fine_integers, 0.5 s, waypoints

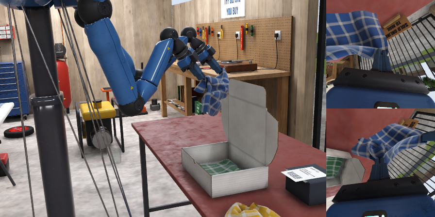R 517 -39 328, 62 9 -78, 53 68 51, 3. L 671 116 329, 61 -13 -78, 59 73 35, 3. Base. Camera -22 -1409 527, 25 94 -22, 96 -27 -5
51658,-3880,32832,9701,23255,4600,259,67062,11598,32891,9551,22790,1691,258,0,0,0

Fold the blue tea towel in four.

51662,-3873,32834,9705,23248,4608,0,67060,11592,32896,9556,22784,1697,172,-4,-8,0
